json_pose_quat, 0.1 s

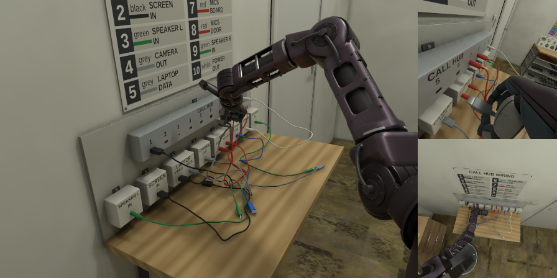R 212 -698 1073, 27 -28 -92, -74 -67 -1, 5, tips 12 27 90, 15 49 91, 5 38 52, -8 37 47, -18 36 43. Base. Camera 447 191 1422, -18 -90 -40, -97 22 -5
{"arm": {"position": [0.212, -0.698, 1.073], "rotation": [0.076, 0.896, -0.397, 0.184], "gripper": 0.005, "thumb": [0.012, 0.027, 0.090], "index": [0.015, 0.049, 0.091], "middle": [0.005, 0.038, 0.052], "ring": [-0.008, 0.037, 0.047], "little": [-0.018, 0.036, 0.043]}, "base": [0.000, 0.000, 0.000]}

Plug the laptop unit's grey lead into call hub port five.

{"arm": {"position": [0.211, -0.705, 1.073], "rotation": [0.079, 0.905, -0.376, 0.184], "gripper": 0.000, "thumb": [0.018, 0.050, 0.076], "index": [0.020, 0.029, 0.077], "middle": [0.005, 0.038, 0.053], "ring": [-0.009, 0.036, 0.046]}}
